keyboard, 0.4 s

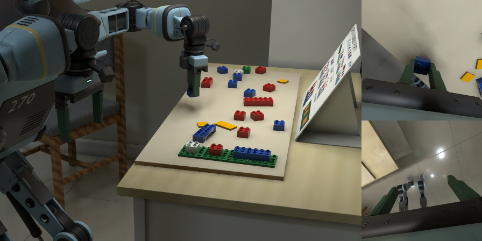R -210 464 1156, 0 100 0, -44 0 -90, 110. L 43 584 1776, -1 100 0, 37 1 -93, 30. Base. Camera 1436, 0 36 93, 100 0 0

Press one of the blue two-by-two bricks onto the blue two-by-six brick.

L> d27 r15 s93 e9 x30
